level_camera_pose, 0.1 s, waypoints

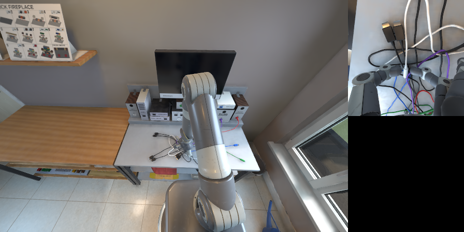R 95 892 449, 3 99 10, -36 -8 93, 19, tips 0 -22 158, 30 124 157, 0 20 160, -30 125 157. Base. Camera 920, 0 74 68, 100 0 0
R524723362503599510464492593019t500500500i500500500m500500500r500500500 B500500500

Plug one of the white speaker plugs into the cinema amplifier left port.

R523725363503599510464492593018r500501500 B501500500
